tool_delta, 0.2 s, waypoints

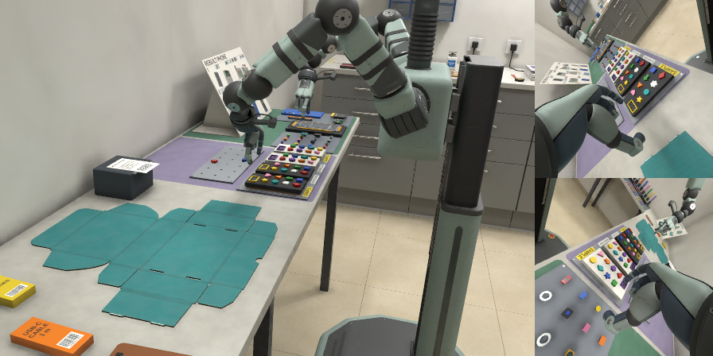R 146 446 1757, 0 100 -1, -28 -1 -96, 41, tips 13 2 99, 13 77 99, 5 36 62, -8 34 56. L -16 442 1287, 1 100 0, -28 0 -96, 42, tips 13 -2 99, 13 -76 99, 6 -36 62, -8 -34 55. Base. Camera 557, 1 36 93, 100 -4 0

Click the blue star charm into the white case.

done
